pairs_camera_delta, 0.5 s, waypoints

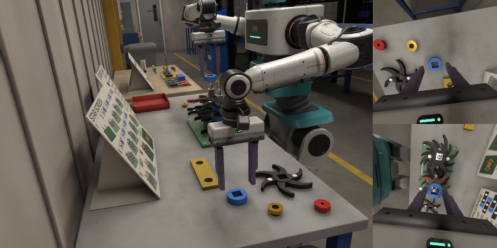R 98 -213 1218, 8 93 35, -98 14 -16, 52. L 131 150 760, 8 93 35, -98 14 -15, 72. Base. Camera 1272, -8 -93 -35

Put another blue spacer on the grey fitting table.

R: position x=-4 y=-53 z=+97 grip=-9 | L: position x=-9 y=-116 z=-7 rotation rx=+0.4 ry=+5.1 rz=+2.2 grip=+26 | base forward=+0 left=+0 turn_left=+0.0
